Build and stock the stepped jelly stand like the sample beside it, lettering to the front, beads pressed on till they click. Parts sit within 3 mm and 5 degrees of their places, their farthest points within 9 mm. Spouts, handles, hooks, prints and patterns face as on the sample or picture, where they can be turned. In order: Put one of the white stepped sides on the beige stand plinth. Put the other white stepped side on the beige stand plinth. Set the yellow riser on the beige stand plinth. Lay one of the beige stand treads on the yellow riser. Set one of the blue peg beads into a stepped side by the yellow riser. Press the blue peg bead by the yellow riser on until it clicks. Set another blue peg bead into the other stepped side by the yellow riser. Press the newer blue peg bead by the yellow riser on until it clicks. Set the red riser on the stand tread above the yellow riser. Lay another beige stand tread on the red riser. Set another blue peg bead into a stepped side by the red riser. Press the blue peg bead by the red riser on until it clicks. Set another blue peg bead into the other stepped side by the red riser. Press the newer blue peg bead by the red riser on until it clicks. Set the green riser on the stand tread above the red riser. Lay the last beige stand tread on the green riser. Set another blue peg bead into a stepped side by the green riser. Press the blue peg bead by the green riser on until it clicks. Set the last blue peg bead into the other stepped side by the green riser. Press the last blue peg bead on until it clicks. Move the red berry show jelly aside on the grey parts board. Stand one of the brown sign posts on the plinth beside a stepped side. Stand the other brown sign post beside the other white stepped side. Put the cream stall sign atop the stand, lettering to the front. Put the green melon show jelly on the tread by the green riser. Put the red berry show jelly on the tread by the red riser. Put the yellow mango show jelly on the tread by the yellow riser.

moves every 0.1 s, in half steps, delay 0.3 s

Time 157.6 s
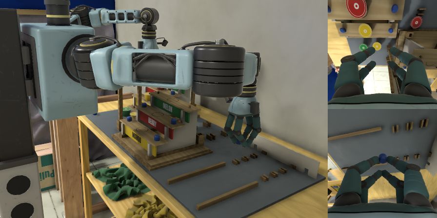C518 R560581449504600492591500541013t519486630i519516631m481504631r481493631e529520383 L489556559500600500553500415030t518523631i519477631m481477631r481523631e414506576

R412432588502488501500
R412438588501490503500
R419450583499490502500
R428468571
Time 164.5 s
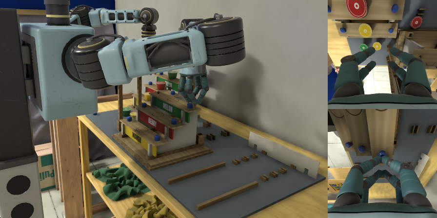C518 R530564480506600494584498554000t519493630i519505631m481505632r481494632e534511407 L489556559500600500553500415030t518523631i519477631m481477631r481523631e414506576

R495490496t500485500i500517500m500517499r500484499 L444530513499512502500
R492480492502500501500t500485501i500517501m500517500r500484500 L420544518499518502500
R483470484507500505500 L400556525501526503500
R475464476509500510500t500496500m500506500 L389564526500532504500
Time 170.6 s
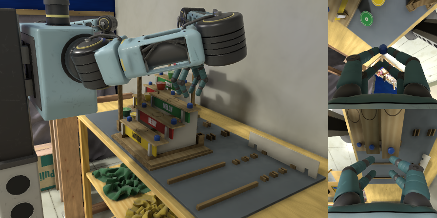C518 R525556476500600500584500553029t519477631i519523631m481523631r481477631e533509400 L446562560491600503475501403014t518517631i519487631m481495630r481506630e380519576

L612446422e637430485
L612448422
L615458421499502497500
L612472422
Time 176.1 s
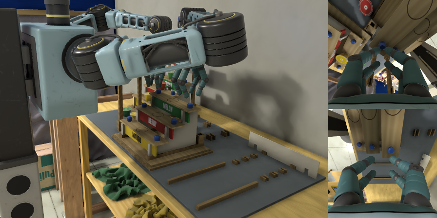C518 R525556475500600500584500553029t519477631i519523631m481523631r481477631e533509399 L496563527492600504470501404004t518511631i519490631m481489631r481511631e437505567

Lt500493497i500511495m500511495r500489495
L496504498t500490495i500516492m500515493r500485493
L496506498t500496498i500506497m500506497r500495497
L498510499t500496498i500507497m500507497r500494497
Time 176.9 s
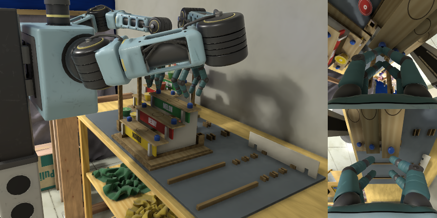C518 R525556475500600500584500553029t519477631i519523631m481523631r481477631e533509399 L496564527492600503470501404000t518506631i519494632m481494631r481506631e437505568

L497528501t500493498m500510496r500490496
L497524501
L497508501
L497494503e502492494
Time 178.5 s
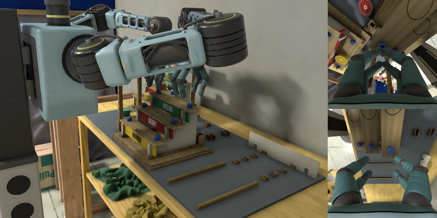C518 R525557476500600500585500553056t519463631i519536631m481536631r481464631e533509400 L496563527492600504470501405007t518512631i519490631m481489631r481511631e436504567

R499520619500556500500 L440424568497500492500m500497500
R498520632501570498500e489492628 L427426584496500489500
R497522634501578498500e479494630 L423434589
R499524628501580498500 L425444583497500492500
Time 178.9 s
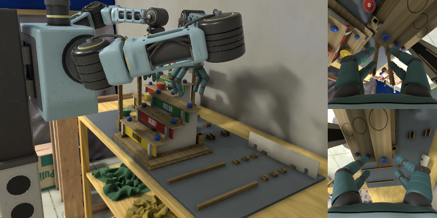C518 R526559490499600499594501535059t519462631i519537631m481537631r481463631e534508414 L491553533495600502470501405030t518523631i519477631m481478631r481522631e428502571

R499532619503582499500 L439458565
R500544611503582497500 L459472545
R500562600503582497500 L477486523
R503580590503582497500 L490494509
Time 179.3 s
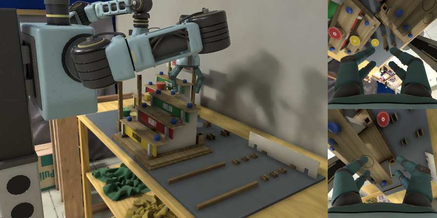C518 R526563512499600499599501489059t519462631i519537631m481538631r481463631e529508436 L479543548500600500470500405030t518523631i519477631m481477631r481523631e410504576

R503600573503582497500
R502616557503578497500
R500624539501570498500
R501620524501558498500
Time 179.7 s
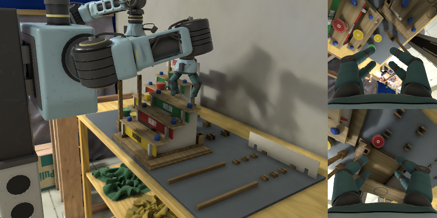C518 R526576529499600499583500444059t519462631i519537631m481538631r481463631e522515453 L476541551500600500470500405030t518523631i519477631m481477631r481523631e406504577

R500598511503540499500
R499570502503524497500
R499538497
R497518497501504498500
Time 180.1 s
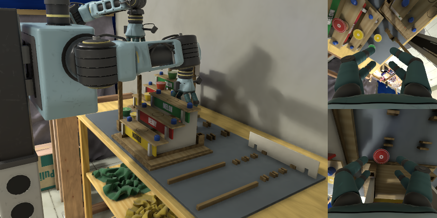C518 R526596535499600499558500418059t519462631i519537631m481538631r481463631e516526460 L476541551500600500470500405030t518523631i519477631m481477631r481523631e406504577

R499504497
hold
hold
hold
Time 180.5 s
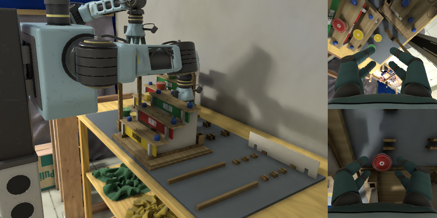C518 R526601535500600500554500416059t519462631i519537631m481538631r481463631e516529461 L476541551500600500470500405030t518523631i519477631m481477631r481523631e406504577

hold
hold
hold
R500498496 L501498494
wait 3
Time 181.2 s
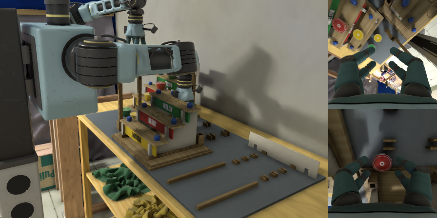C518 R526601535500600500554500416059t519462631i519537631m481538631r481463631e516529461 L476541551500600500470500405030t518523631i519477631m481477631r481523631e406504576

hold
R497510497t500505500i500495500m500495500r500505500
R497524497
R497534497t500505500m500495500r500505500
R499536497t500505500i500495500m500495500r500505500
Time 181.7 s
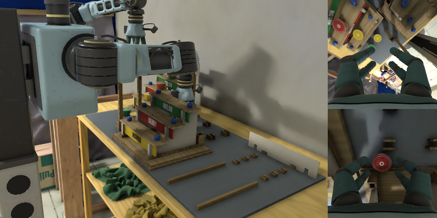C518 R526601535500600500554500416059t519462631i519537631m481538631r481463631e516529461 L476541551500600500470500405030t518523631i519477631m481477631r481523631e407504576

R499524497t500505500i500495500m500495500r500505500
Rt500505500i500495500m500495500r500505500
Rt500505500i500494500m500495500r500505500
Rt500505500i500494500m500495500r500505500
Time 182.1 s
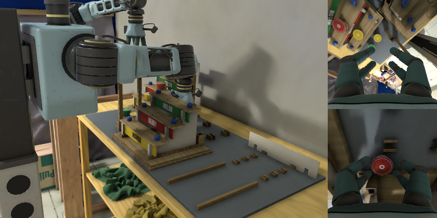C518 R526606535500600500554500416047t519469631i519532631m481532631r481468631e515532461 L476541551500600500470500405030t518523631i519477631m481477631r481523631e407504576

Rt500505500i500494500m500495500r500505500
Rt500505500i500494500m500495500r500505500
Rt500505500i500494500m500495500r500505500
Rt500505500i500494500m500495500r500505500
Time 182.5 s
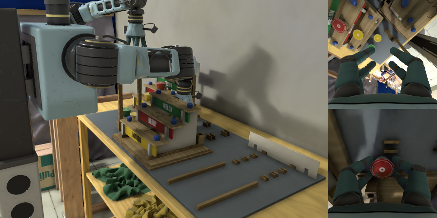C518 R526607535500600500554500416035t519475631i519526631m481527631r481473631e515532461 L476541551500600500470500405030t518523631i519477631m481477631r481523631e407504576

Rt500499500i500499500m500495500r500505500
Rt500502499i500495498m500496499r500504499
Rt500506498i500490496m500492497r500508497
R500498496t500505499i500493498m500495498r500505498
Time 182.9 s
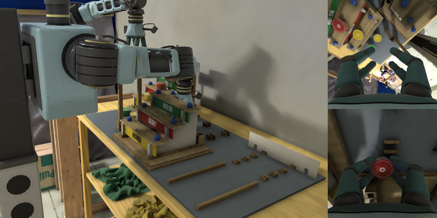C518 R526607535500600500554500416027t519478631i519522632m481522631r481478631e515532461 L476541551500600500470500405030t518523631i519477631m481477631r481523631e407504576

R501488494r500505498
R503474488
R516464472
R531462452
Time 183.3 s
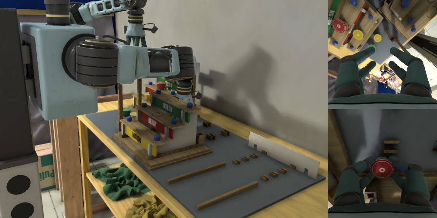C518 R526607535500600500554500416025t519479631i519520631m481521631r481479631e515532461 L476541551500600500470500405030t518523631i519477631m481477631r481523631e407504576

R549466427
R564474408
R571482396t500504499i500493498m500494499r500506499e557472409 Le500500500
R574488393t500505498i500492497m500493498r500507498
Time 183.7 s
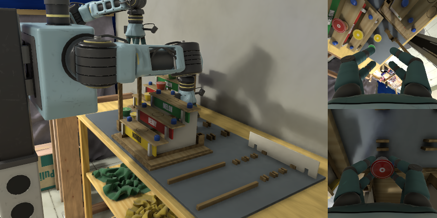C518 R531601528501600500554500416025t519479631i519521631m481521631r481479631e522527454 L476541551500600500470500405030t518523631i519477631m481477631r481523631e407504576

R574492393i500491497 L499498497
R574496393
R575502391i500492498r500507498
R574508393t500504499i500494498m500495498r500506498
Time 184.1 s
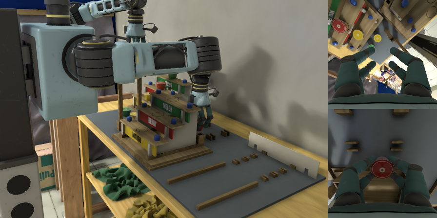C518 R543599511501600501554500416024t519480630i519520631m481521631r481479631e531523438 L476541551500600500470500405030t518523631i519477631m481477631r481523631e406504576

R567516405t500503500i500494499m500496499r500505499
R554524419i500495499r500504499
R537530444
R521530467
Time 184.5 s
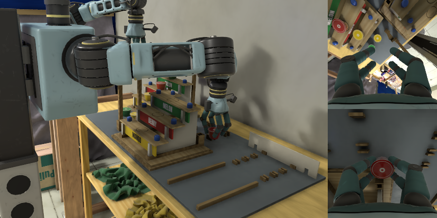C518 R556600493500600500554500416024t519479630i519520631m481521630r481479631e535523422 L476541551500600500470500405030t518523631i519477631m481477631r481523631e406504576

R508520486
R500510496
hold
hold
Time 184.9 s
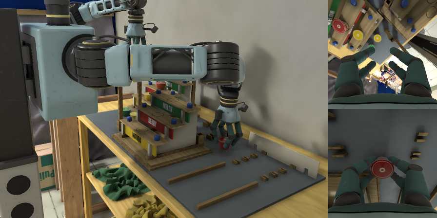C518 R561605486500600500554500416025t519479631i519520631m481521631r481479631e536525418 L476541551500600500470500405030t518523631i519477631m481477631r481523631e406504576

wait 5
R497498501
hold
hold
hold
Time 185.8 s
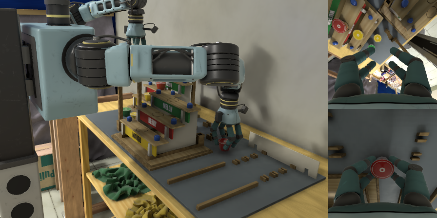C518 R561605486500600500554500416025t519479631i519520631m481521631r481479631e536525418 L476541551500600500470500405030t518523631i519477631m481477631r481523631e406504576

R500504500
R501508503502500501500
R501512503
R499510502
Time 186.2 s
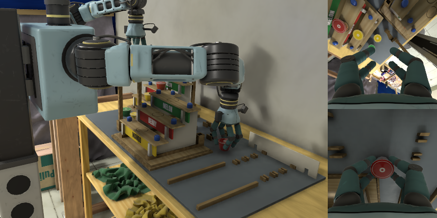C518 R561605486500600500554500416025t519479631i519520631m481521631r481479631e536525418 L476541551500600500470500405030t518523631i519477631m481477631r481523631e406504576

R498508499
hold
hold
hold
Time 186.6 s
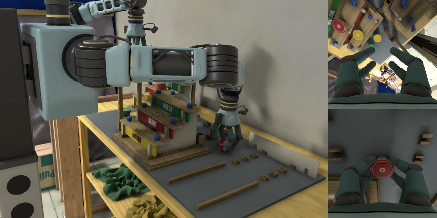C518 R561607487500600500554501416025t519479631i519520631m481521631r481479631e536527419 L476541551500600500470500405030t518523631i519477631m481477631r481523631e406504576

R498498499t500502499i500497499m500498499r500502499 L500504496500508500500t500504500i500496500m500496500r500505500
Rt500501500i500501500m500501500r500499500 L501510492500518500500
R498496499t500498500i500502500m500502500r500498500 L503518488500536500500m500496500r500504500
Rt500495500i500504500m500504500r500496500 L504524485500550500500e508506501
Rt500488500i500511500m500511500r500489500 L504526485500564500500e508506501
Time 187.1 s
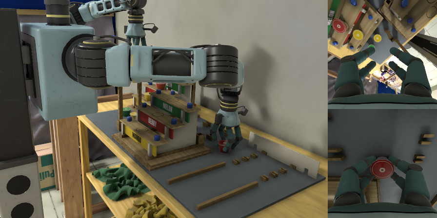C518 R561608487500600500554500416025t519479631i519521631m481521631r481479631e535527419 L476542551500600500468500405033t518525631i519475631m481476631r481525631e407504576

R499498497t500486500i500515500m500514500r500486500 L503528482500572500500
Rt500490500i500511500m500510500r500490500 L503528482500574500500
R499498497 L503530484500568500500
R499488497 L503528488500550500500
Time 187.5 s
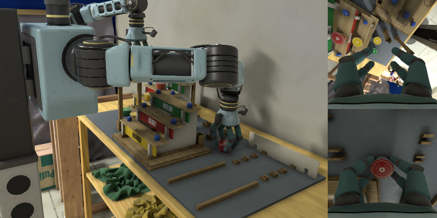C518 R561607487500600501554501416039t519472631i519527631m481528631r481473631e536526419 L477546548500600500441500419038t518527631i519473631m481473631r481527631e408506577

R497474497 L501526492498532499500
R492450492 L500518496
R486426487e501462478
R476404479e499448467
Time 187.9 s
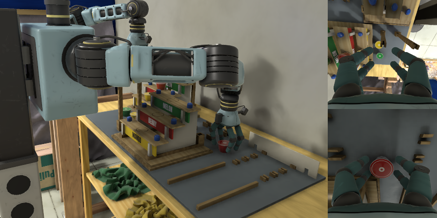C518 R561606487500600501554501416055t519464631i519535631m481535631r481465631e536526418 L478551546500600500416500446038t518527631i519473631m481473631r481527631e410508577

R470392470
R465386461
R462384457
R460382457
